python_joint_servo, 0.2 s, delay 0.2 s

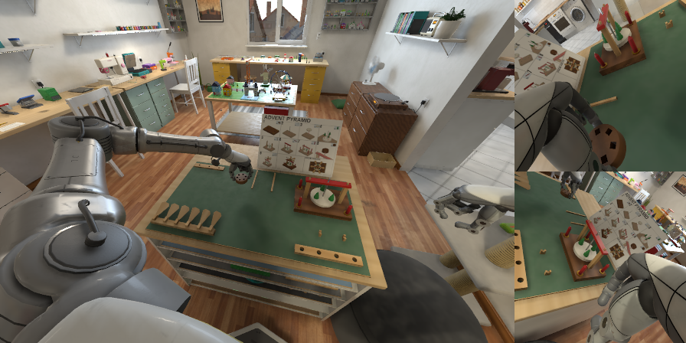R joints 75 84 -76 115 107 -44 -18, 603 -302 241, 0 0 -100, 52 85 0, 6, tips 17 35 123, 18 67 124, 7 47 80, -11 44 71. L joints 53 81 -70 108 92 -34 -15, 612 372 100, 0 1 -100, -66 75 0, 36, tips 12 -12 134, 17 -80 135, 7 -49 68, -11 -46 60. Torso joints 722. Base. Camera 130 40 649, 66 35 -66, 47 -88 0
right.servo_j([1.315, 1.472, -1.327, 2.007, 1.874, -0.773, -0.306])
right.gripper.move(0.006)
right.move_thumb(0.017, 0.035, 0.123)
right.move_index(0.018, 0.067, 0.124)
right.move_middle(0.007, 0.047, 0.080)
right.move_ring(-0.011, 0.044, 0.071)
left.servo_j([0.916, 1.409, -1.217, 1.883, 1.614, -0.595, -0.256])
left.gripper.move(0.036)
left.move_thumb(0.012, -0.012, 0.134)
left.move_index(0.017, -0.080, 0.135)
left.move_middle(0.007, -0.049, 0.068)
left.move_ring(-0.011, -0.046, 0.060)
torso.move(0.722)
base.move(0.000, 0.000, 0.000)

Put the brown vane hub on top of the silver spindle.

right.servo_j([1.319, 1.474, -1.323, 2.007, 1.880, -0.779, -0.307])
right.move_index(0.018, 0.066, 0.124)
left.servo_j([1.074, 1.297, -1.228, 1.918, 1.578, -0.709, -0.150])
left.gripper.move(0.021)
left.move_thumb(0.013, -0.030, 0.132)
left.move_index(0.019, -0.062, 0.131)
left.move_middle(0.007, -0.048, 0.068)
torso.move(0.719)
